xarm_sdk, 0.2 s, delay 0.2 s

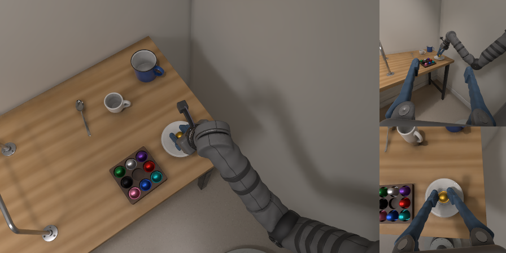R 579 -408 55, 47 -18 -86, -36 -93 0, 24. L 374 121 228, 31 -95 -7, -95 -31 -8, 124. Camera 423 -140 915, 15 -33 -93, -90 -44 1
right.set_servo_cartesian([579.3, -408.1, 54.6, -180.0, -30.4, -21.1])
right.set_gripper_position(165)
left.set_servo_cartesian([373.7, 120.5, 227.6, -130.9, -83.9, -121.1])
left.set_gripper_position(850)

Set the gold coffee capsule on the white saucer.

right.set_servo_cartesian([578.4, -407.0, 43.2, -180.0, -30.4, -21.1])
right.set_gripper_position(143)
left.set_servo_cartesian([373.6, 120.6, 227.7, -130.9, -83.9, -121.1])
